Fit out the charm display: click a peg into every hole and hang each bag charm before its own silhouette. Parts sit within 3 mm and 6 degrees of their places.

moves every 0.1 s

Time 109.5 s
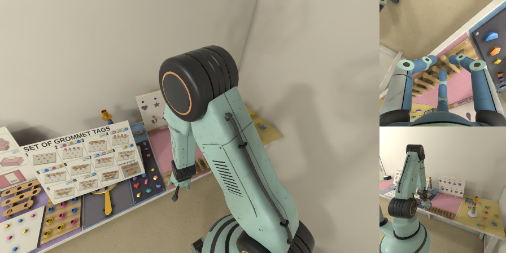C547 R489683323489597521430478568028t500478647i519511647m481511647e505536305 E475547

R500503498500500499500
hold
R500500500
R500501500
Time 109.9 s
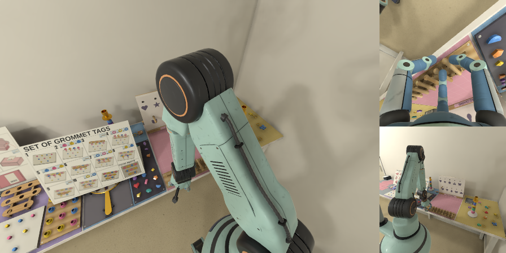C547 R490684322490597521430478568028t500478647i519511647m481511647e504536305 E475547

R500505500
R500508500
R500508500
R500506500
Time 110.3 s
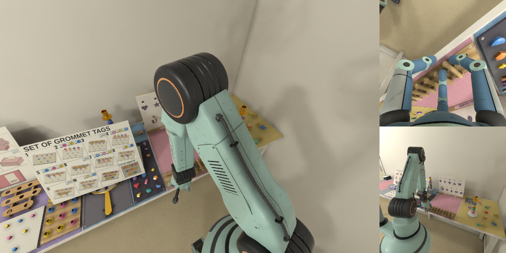C547 R490686322490597521430479568028t500478647i519511647m481511647e502539306 E475547

R500504500
hold
hold
Rt500505500i496498500m504497500
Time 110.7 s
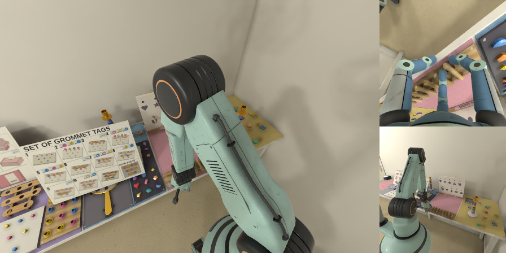C547 R490687322490597521430479568028t500478647i519511647m481511647e502540307 E475547

Ri497498500m503498500
Rt500504499i494497498m506497498
Rt500505500i495497500m505497500
hold
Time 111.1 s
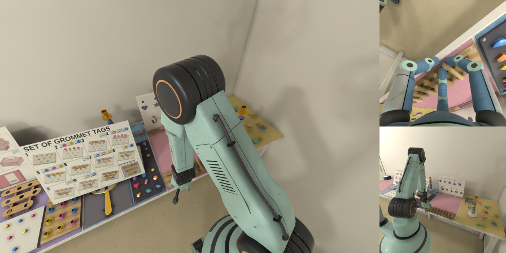C547 R490687322490597521430479568017t500484646i514508646m485508647e502540307 E475547

Rt500504501i501501501m499501501
Rt500500499i498499499m502499499
Rt500503498i494497497m506497497
Rt500505496i489494494m511494494
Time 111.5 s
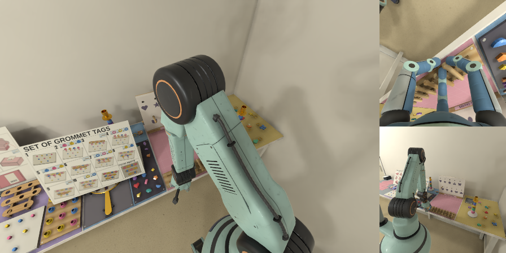C547 R490687322490597521430479568013t500487645i514507646m486507646e502540307 E475547

Rt500507497i489494494m512494494
hold
Rt500502499
Ri489497495
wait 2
R500492501
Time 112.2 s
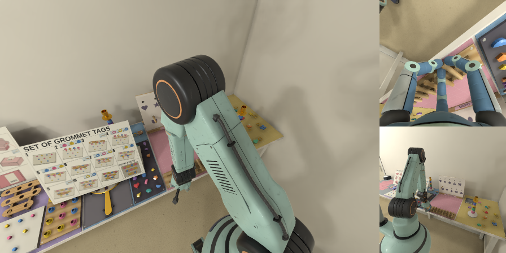C547 R490687322490597521430479568008t500491643i513504645m487504645e502540307 E475547

R499484502499500501500
R496478507499500503500i489498495
R494474514499499503500
R492474526498500503500
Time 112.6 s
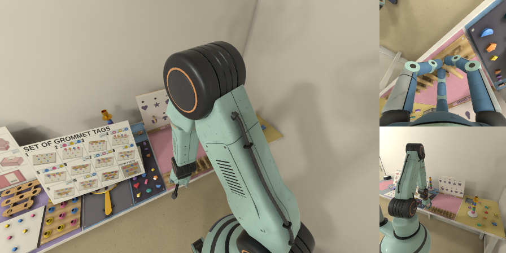C547 R488678325487597519430477568008t500491643i513504645m487504645e509532303 E475547

R490477537497501503500
R489479550497502503500
R488481558498502502500m511498495
R488484561499502501500
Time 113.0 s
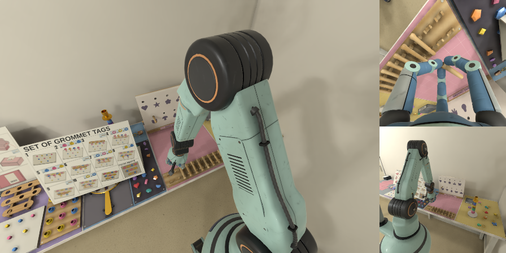C547 R483669345483597516433477570008t500491643i513504645m487504645e516530305 E475547

R488485563500502500500
R488485563500502499500
R487486564i489499495
R487487563501501498500
